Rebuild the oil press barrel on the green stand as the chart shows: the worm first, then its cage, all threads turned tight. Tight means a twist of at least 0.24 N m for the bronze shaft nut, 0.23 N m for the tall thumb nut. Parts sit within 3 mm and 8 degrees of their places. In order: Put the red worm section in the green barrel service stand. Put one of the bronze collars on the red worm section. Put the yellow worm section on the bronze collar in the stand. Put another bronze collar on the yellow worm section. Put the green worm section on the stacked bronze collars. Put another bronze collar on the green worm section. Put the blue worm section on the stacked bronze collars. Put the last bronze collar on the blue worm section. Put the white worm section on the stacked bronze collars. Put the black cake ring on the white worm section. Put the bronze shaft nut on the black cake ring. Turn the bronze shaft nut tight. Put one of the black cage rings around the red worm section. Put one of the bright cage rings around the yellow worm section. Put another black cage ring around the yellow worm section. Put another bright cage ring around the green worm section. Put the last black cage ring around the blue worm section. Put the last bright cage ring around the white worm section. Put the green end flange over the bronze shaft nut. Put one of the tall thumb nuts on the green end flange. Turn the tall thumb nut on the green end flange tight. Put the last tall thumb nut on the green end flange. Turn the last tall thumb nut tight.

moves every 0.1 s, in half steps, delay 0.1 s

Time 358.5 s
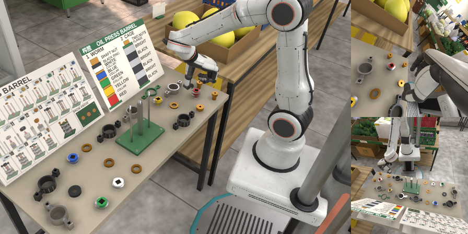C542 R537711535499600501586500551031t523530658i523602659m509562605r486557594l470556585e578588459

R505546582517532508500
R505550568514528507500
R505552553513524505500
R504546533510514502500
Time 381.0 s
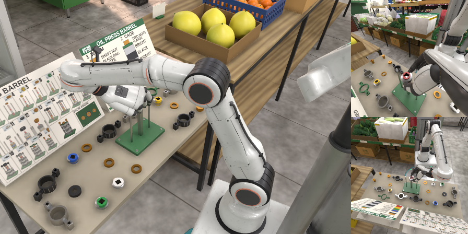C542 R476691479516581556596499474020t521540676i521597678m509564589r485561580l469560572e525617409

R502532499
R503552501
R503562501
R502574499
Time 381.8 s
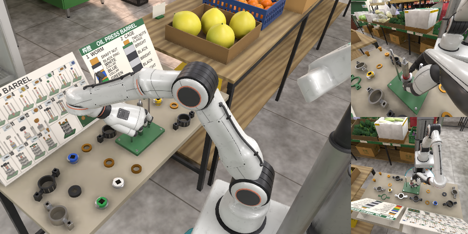C542 R476720479516581557596499474021t521539676i521597678m509565588r485561580l469560572e517622412

R502550499
R502538499
R503528501
R503522501
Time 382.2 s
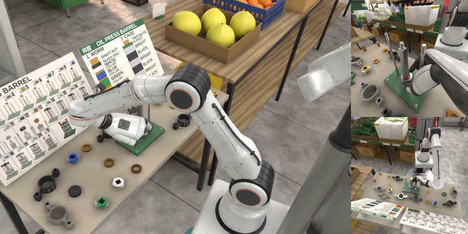C542 R476729479516581557596499474020t521539676i521597678m509565589r485561580l469560572e513625413

R502514499
R502506499
hold
hold
R500500500t500509498i501491498
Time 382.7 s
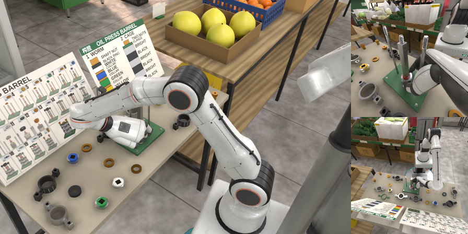C542 R476731479516581556597500474022t521539676i521598678m509565589r485561580l469560572e513626414

Rt499500500i500500501
Rt500499500i500501500
Rt500498500i500501500
Rt500498500i500502500
Rt500498500i500502500
Rt500491500i500507500m500497505r500497504l501497503
Rm500498506r501496505l500498504
Ri500503500m500499511r500498508l501497508
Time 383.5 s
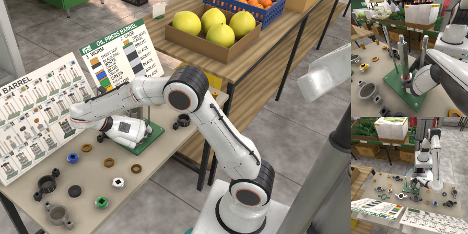C542 R476731479515581556597500474031t521531676i521604678m509563592r486559582l469558574e513626414

Ri501500500m500499509r500499505l501500505
R504498500m500500509r500500503l501500503
Rm500500504r500500503l500500502
R503486501m500500503r500500503l500500502
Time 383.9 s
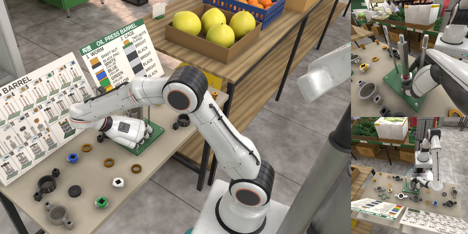C542 R476731479516581556596499474035t521528676i522606678m509562604r486557588l469557580e513626414

R502466499r500500503l500500502
R502440499r500500503l501500502
R502420499
R502406499r500500502l501499502
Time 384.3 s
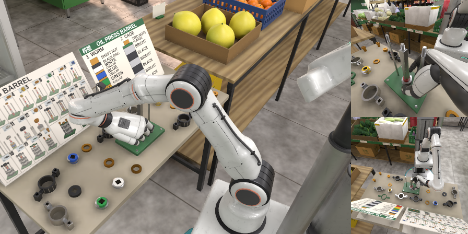C542 R476722479516581556597499474035t521528676i522606678m509562605r486557593l470556583e517622412

R502398499
R503394501
R501392502
R501400502
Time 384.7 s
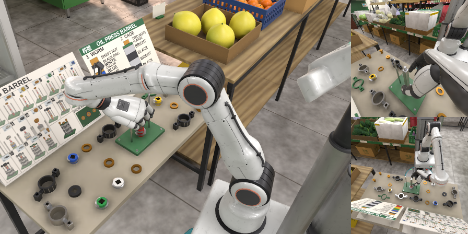C542 R476700479515582556597500474035t521528676i522606678m509562605r486557594l470555585e524617409

R502412499
R503426501
R503444501
R503466501
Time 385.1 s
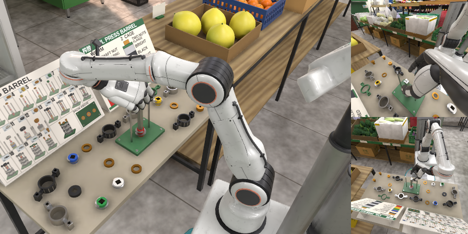C542 R476682479515582556597500474035t521528676i522606678m509562605r486557594l470555585e527615408

R502484499
hold
hold
hold
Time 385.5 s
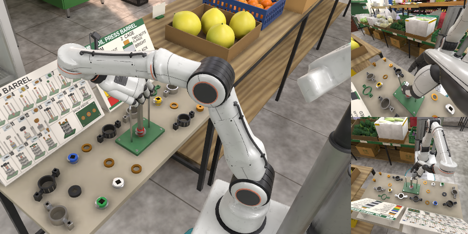C542 R476679479516581556596499474035t521528676i522606678m509562605r486557594l470555585e527615408

Rt500495501i499506501
Rt500482502i499519502
Rt501470501i500533500
Rt501469499i501532497
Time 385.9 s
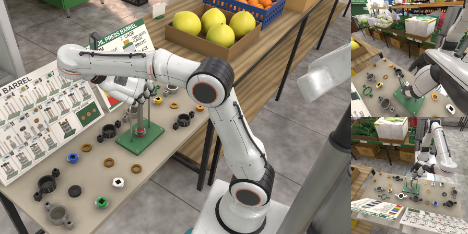C542 R476679479516581556596499474055t521515678i521621680m509562605r486557594l470555585e527615408

Rt501479498
Rt500486497i500509498
hold
hold
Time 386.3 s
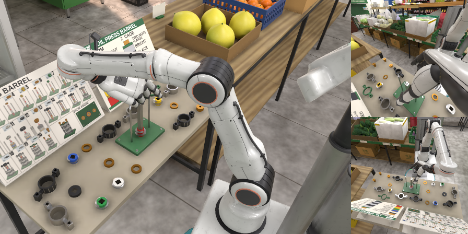C542 R476679479516581556596499474098t522486676i521648676m509562605r486557594l470555585e527615408

R497506495496498502500t500506501i500498501
R493516490492496502500t500512501i500494501
R491524485490496502500t500515501i500488501
R489528481488496503500t500512500i500488500
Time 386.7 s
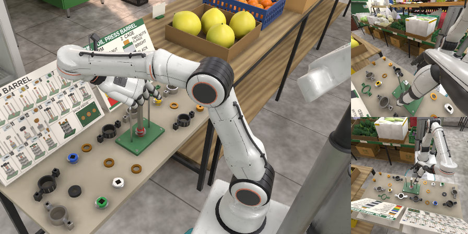C542 R474682477515583553597499475086t522494677i521641678m509562605r486557594l470555585e526616408

R487532477486494504500t500512500i500488500
R484536474484492503500t500513500i500488500
R481538474484492503500t500513500i500487500
R480540472486492504500t500511500i500488500
